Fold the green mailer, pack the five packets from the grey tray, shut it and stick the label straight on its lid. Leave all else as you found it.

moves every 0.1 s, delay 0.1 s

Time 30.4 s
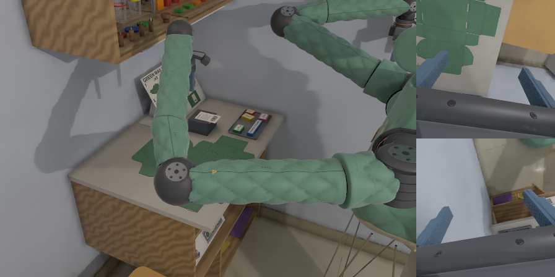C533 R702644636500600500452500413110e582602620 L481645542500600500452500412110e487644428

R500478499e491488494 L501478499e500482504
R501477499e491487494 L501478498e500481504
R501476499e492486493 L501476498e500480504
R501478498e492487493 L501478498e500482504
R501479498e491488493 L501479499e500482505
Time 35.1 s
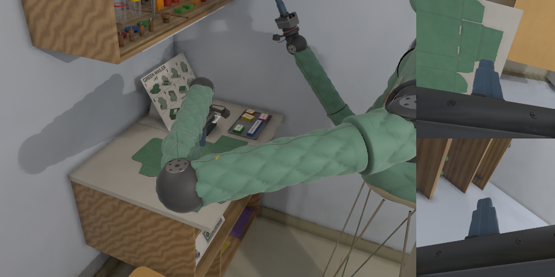C533 R572592658449416519525464410000e679725604 L498692535500600500454500411000e491632409

R456578479493499459500 L508535495500499500500
R462583476491498460500 L509536495e503517502
R467586475490498461500e534470533 L509536496
R473588473490498462500e524469533 L508535496
R478589471490498463500e513468534 L508535495
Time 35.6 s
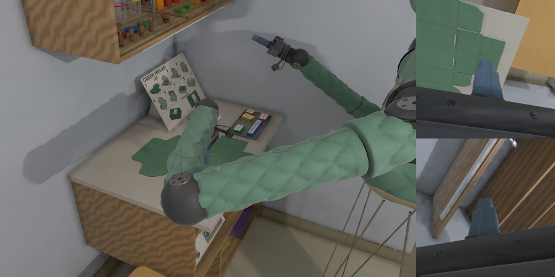C533 R551628649410465526497445416000e707714617 L502710533500600499455500411000e492641408

R483589471490498462500e502471533 L509535495
R487586472490498463500e490474531 L509534495501499500500
R492583474491498463500 L509534495
R498577477493498465500 L508536495
R502569480494497467500 L508535495
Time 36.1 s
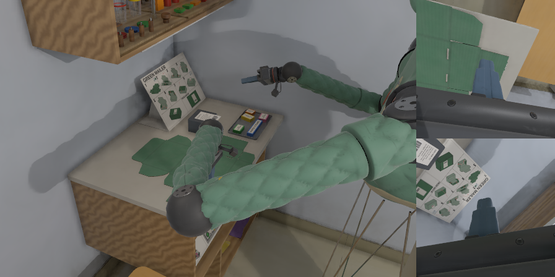C533 R541678635410537523459445427000e709702630 L507730531501600500455500410000e495650408

R505566482495497468500 L508533495
R508559484497496469500 L506520497
R510554486498494471500
R512550488498493472500
R514549490498492472500
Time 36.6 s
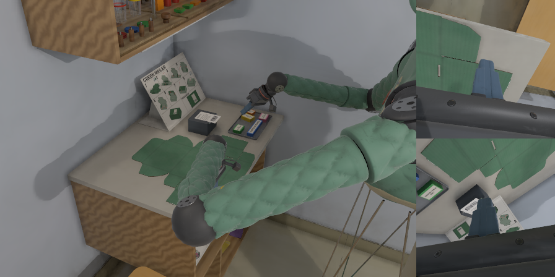C533 R543709627438577516440466428000e697697637 L510744530501600500455500410000e498657408

R516546491497490472500
R517544491497488472500e467492509
R519542491497487472500e467491509
R519537493496487475500
R512523495497491484500
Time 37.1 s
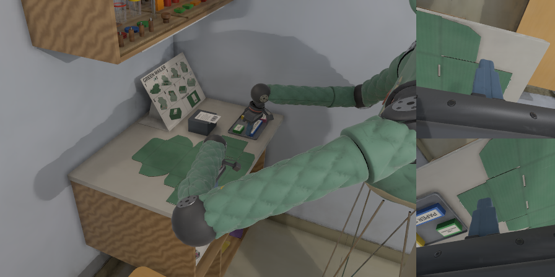C533 R552737622486599503445495417000e684694641 L509743530501600500455500410000e498657408

hold
R501498498500499499500
hold
hold
hold
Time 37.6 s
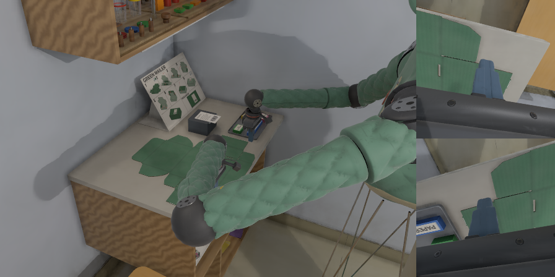C533 R555743621500600500452500412000e680694641 L510743530500600500455500410000e497657408

L501499498
R501498498 L501498498
hold
hold
hold
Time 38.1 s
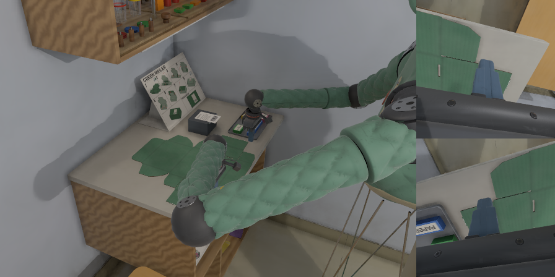C533 R555743621500600500452500412000e680694641 L510743530501600500455500410000e498657407

R502522498500498500500 L501522499e502509509
R502543497500496500500 L501543499e505518512
R503542496 L501543499
R501523499 L500523499
R501508499 L500508499
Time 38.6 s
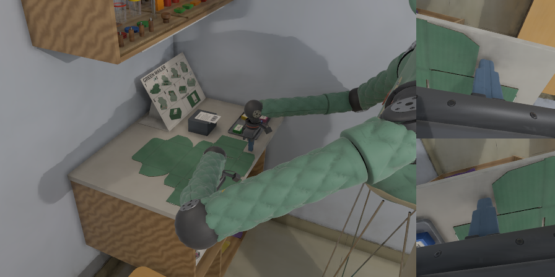C533 R555757620500600500455500411000e681698639 L510757530501600500455500410000e499662410

hold
hold
hold
R500499500 L500501499
R500500500
R500501499 L500502499
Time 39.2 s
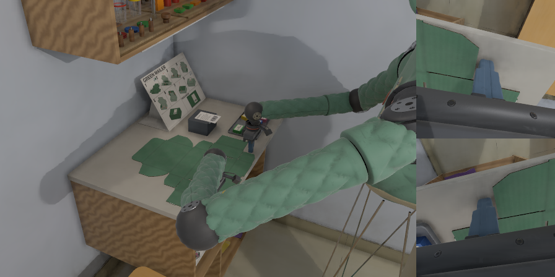C533 R555758620500600500455500411000e681698638 L510758530500600500455500410000e500663410

hold
hold
R498499495 L502500503
R496498492 L504499506
R497497492 L504498506500501500500
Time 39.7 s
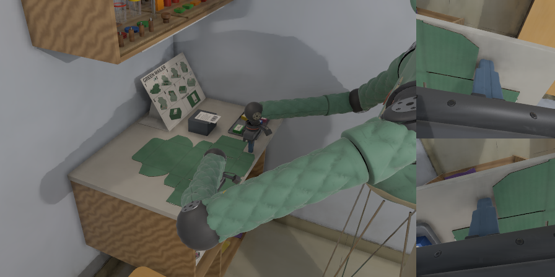C533 R555758620500600500455500411000e680698638 L510758530500600500455500410000e500663411

R499496495 L503497503
R499491495 L503492503
R499485494 L504486504501500500500
R498480492 L505480505
R497478490 L506477507
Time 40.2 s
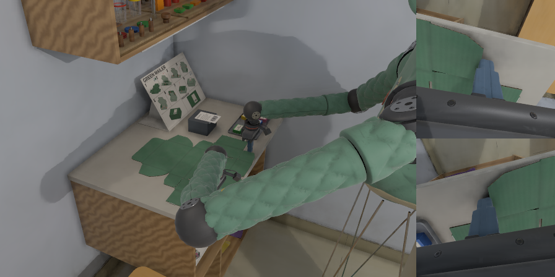C533 R554756619501600501455501411000e679698638 L510756531500600499455499411000e499662412

R495477486497499501500 L507477511503500499500e496493507
R492478482495499503500 L508478516506500497500
R489484477490500506500 L511484521511500495500
R487492473485500508500 L514491525516500492500
R486500470482500509500 L515500528518500491500
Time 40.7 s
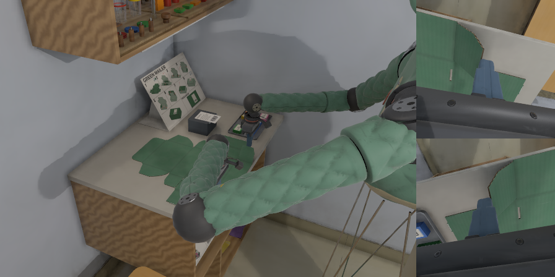C533 R551745613497600495455494411000e677698638 L513745537503600506456506411000e498659412

R486502470482500509500 L514502530519500491500
R487508470484500508500 L515507528517500493500e510520501
R487512470486500507500 L515512527515500494500e509520506
R489517473491500505500 L514517524510500496500
R490520476495500503500 L513520521505500497500
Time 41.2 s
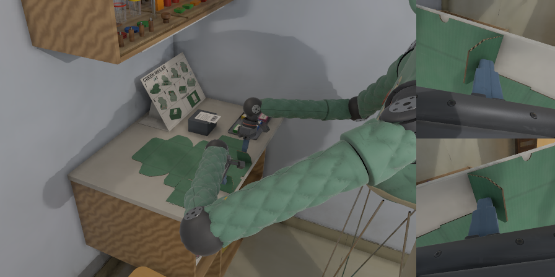C533 R544748598483593466458463417000e679706630 L521748552517593534458538417000e502669411

R493514485 L508513513
L503505505
hold
hold
hold
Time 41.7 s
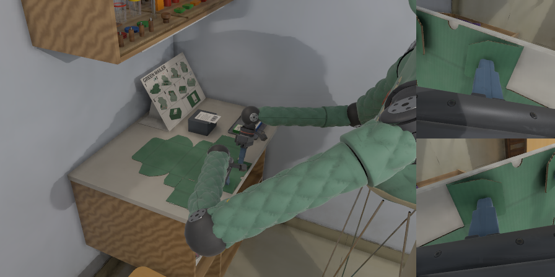C533 R541754592481591462459458419000e677710626 L524754558519591537459542419000e504674415

hold
hold
R507481515506500497500 L492481484494500503500
R513464531513500494500 L483464470488500506500
R510460544517500492500 L471460465484500508500
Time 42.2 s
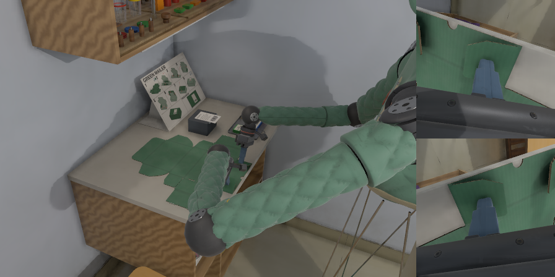C533 R542752594482592465459461418000e677709627 L523752556518592535459539418000e504672414

R501471548517500491500 L463471469483500509500e483464505
R483485547513500493500 L452485483486500507500
R468494546510500495500 L442494497490500505500
R459502543507500496500 L440502505492500503500
R456502542507500497500 L439503508493500503500
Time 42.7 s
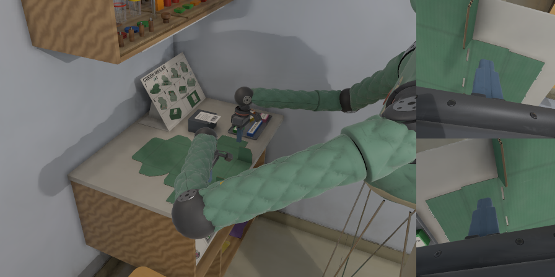C533 R538740617494599488455487411000e667697637 L502740545506599512456514411000e497657415

R456503541507500497500 L440503509493500504500e495493536
R457504539507500497500 L442505509494500504500e496494538
R456510536506500498500 L444510512496500503500e499499541
R457516531 L449517513497500502500
R472513518 L467512509
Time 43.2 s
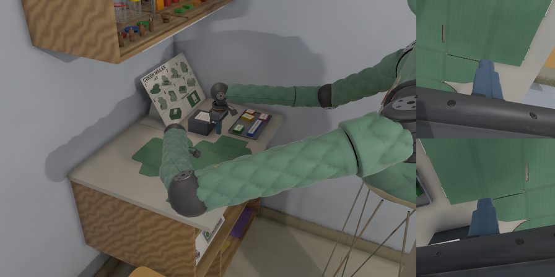C533 R515744639500600498455499411000e643692636 L471744551501600501455502411000e494654430

R489504506 L487504503
hold
R502497498
hold
hold
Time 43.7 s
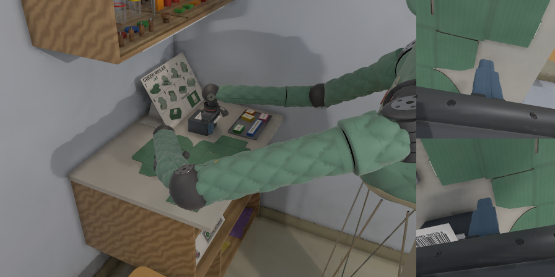C533 R508747644500600500455500411000e636690634 L462748553500600500455500411000e495655436

hold
hold
R500499499
hold
hold
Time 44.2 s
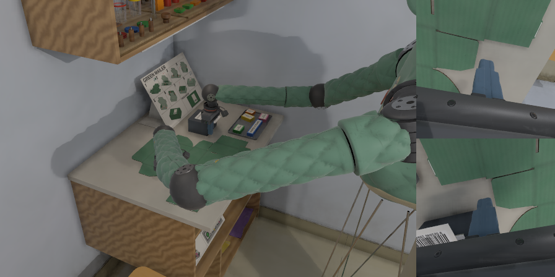C533 R508748644500600500455500411000e635690634 L462748553500600500455500411000e495655436

L501498499
R501506499 L500506500
R500520500 L499520501
R500527499 L500527500500501500500
R500521499 L501522500
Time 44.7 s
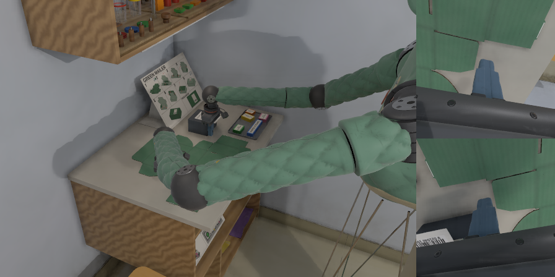C533 R508752644500600500455500411000e635692633 L462751554500600500455500411000e496657437

R499510497 L502510502
R498502494 L504503505
R498498492 L504499505
L503498503
R498495495 L503495503e501500511
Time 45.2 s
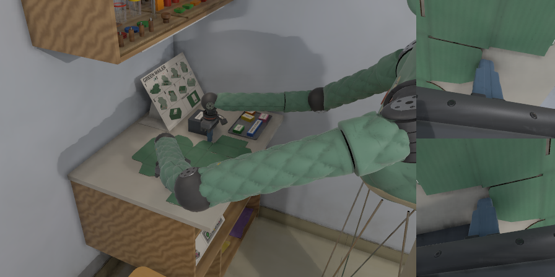C533 R507758643500600500455500411000e634694630 L463758555500600499455500411000e497661440

R498489494e488495499 L503489503e499497510
R497482492 L504482505
R497478491 L505478507
R496477488498500501500 L507476509502500499500
R494477485497500502500 L509476513504500498500
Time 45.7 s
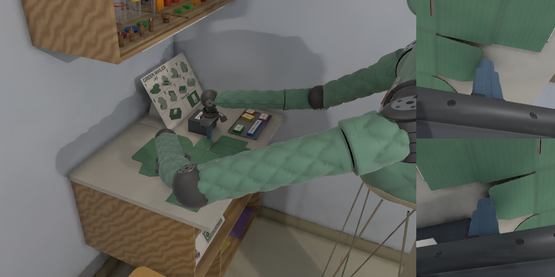C533 R507754642500600501455501411000e634692632 L463754556500600499455499411000e496657440

R491481480492500504500 L511481519508500496500
R488488475487499507500 L513489523514500493500
R486497471483499508500 L515497528517500492500e507518503
R485503469482500509500 L515503529518500491500e509522504
R486505469482500509500 L515505530518500492500e511524507
